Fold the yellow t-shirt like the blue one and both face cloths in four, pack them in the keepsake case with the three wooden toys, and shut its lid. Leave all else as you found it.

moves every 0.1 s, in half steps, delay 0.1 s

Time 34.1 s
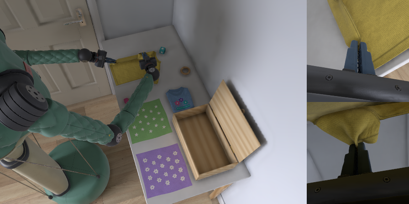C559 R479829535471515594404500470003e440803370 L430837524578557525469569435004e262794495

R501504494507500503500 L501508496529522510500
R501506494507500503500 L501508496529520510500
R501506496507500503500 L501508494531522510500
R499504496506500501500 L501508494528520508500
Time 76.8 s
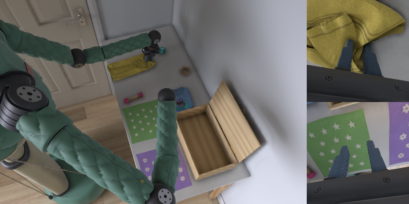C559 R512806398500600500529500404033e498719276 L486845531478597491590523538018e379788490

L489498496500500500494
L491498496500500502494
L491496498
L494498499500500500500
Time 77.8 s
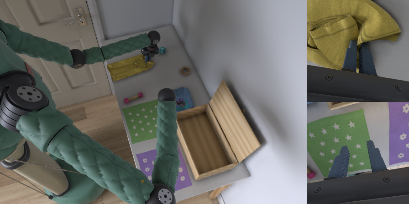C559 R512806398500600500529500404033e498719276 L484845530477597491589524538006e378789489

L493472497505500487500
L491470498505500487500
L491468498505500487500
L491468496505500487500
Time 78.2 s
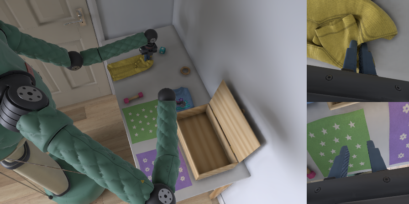C559 R512806398500600500529500404033e498719276 L483840530486599494591516538006e372793488

L489468496507500486500
L487466497507500484500
L482466494507500484500
L480466492507500484500
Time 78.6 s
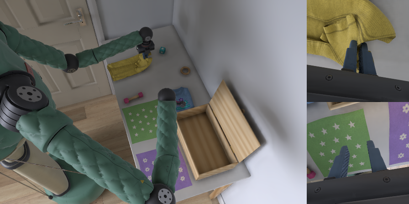C559 R512806398500600500529500404033e498719276 L482833529497600499592504539006e365797486

L477468491506500482500e466516495
L477468491506500482500e462516496
L474470492508500482500
L471472490508500482500
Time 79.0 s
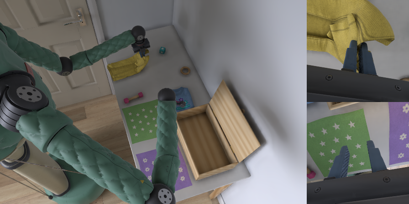C559 R512806398500600500529500404033e498719276 L477826527509599504592490538006e355802484

L468474487506500480500
L466476485508500480500
L462480486508500482500
L462482486508500482500
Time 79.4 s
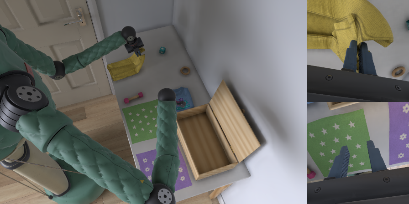C559 R512806398500600500529500404033e498719276 L471821524524597510589474537006e343807480

L460486484508500480500
L460490484508500480500
L458494485508500480500
L457498483508500480500e431512476
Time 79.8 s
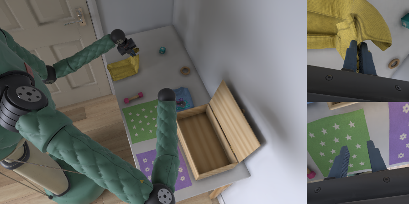C559 R512806398500600500529500404033e498719276 L463818521537591516584460535006e329811475

L459500482508500480500
L462502486508500480500
L474502492
L489500496503500495500
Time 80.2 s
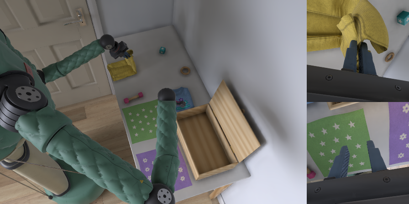C559 R512806398500600500529500404033e498719277 L454818517550584521577445532006e313813469

hold
hold
hold
hold
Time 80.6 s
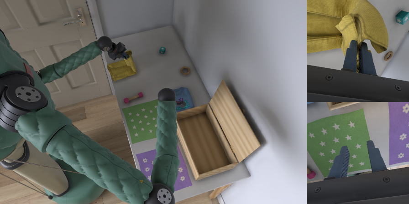C559 R512806398500600500529500404033e498719277 L453819517552583522576444532006e311814467

hold
hold
hold
hold
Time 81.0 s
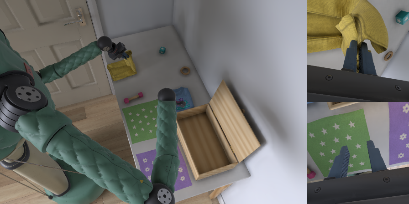C559 R512806398500600500529500404033e498719277 L453819517552583522576444532006e311814467

L482502494502500491500
L468508487507500484500
L460514484508500480500
L462516486508500480500
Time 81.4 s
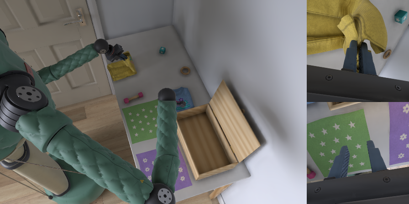C559 R512806398500600500529500404033e498719277 L449820515558578525572437530006e304814464

L465520489508500482500e439498473
L469522489508500482500e443496474
L473524490508500482500e448496471
L475526489508500482500
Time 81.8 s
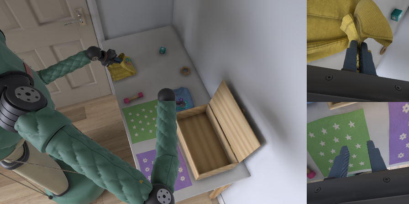C559 R512806398500600500529500404033e498719277 L442825512568568529563426526006e290814457

L475526491506500482500
L478524493506500482490
L480524494507500484500
L483526496507500486500
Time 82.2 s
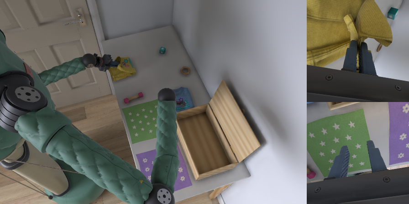C559 R512806398500600500529500404033e498719277 L438831510576557532553418522006e279812450

L487526495505500487500
L489524496505500487500
L491522498505500487500
L491520498506500488500
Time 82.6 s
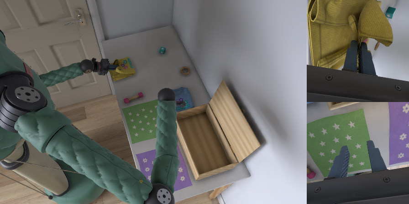C559 R512806398500600500529500404033e498720277 L436837509581548534544412518005e274811446

L494510499503500493500
hold
hold
hold
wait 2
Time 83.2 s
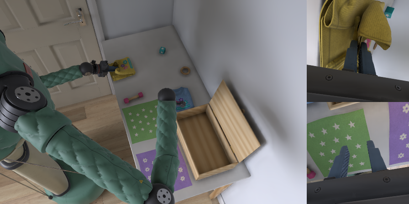C559 R512806398500600500529500404033e498720277 L435839509583544535541410517005e272810444

hold
L496496499498500502513
L493496497497500507521
L493494497493500514500e512502516
L493496497491500523512
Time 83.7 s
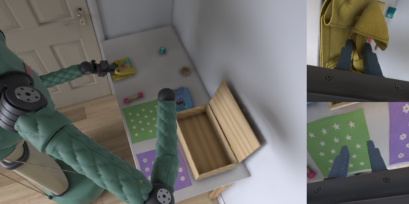C559 R512806398500600500529500404033e498720277 L434839509581548534545412518026e272810444

L494496499488500529500
L494496499487500532508e536510535
L491496498485500534500
L489498496485500534510
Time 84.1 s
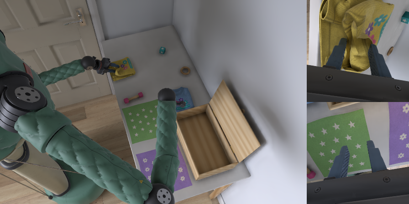C559 R512806398500600500529500404033e498720277 L433838508568567529562426526040e277811450

L489496496485500534500
L488500494485500534514
L487500495485500534500e553506537
L485498495485500534516e553504537
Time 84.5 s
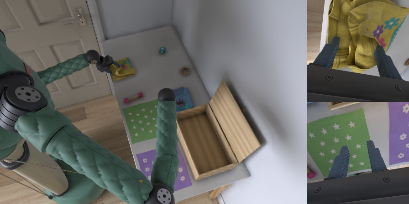C559 R512806398500600500529500404033e498720277 L431838507548585520579448533064e286813456

L480500494487500534500e554502533
L480500492485500534510e556502531
L484500493485500534500
L487498497485500534505
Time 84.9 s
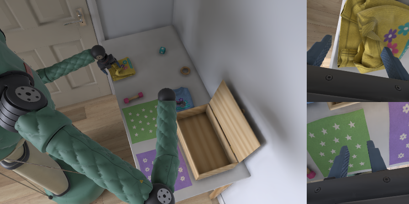C559 R512806398500600500529500404033e498719277 L428839506525596510589473537090e295814462

L491496496487500532500
L493494497490500527500
L496494499494500518500
L496496501496500509500
